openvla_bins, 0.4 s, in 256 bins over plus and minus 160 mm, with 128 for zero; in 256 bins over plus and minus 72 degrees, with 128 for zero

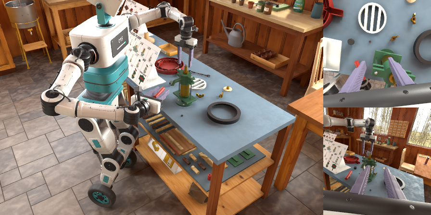R 2 -76 1290, 46 -41 79, 89 26 -38, 40. L 142 -271 1728, 1 81 59, 81 34 -48, 64. Base. Camera 1037, -1 -81 -59

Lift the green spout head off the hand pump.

128 128 128 128 128 128 79 128 148 76 127 97 105 172 128 128 128
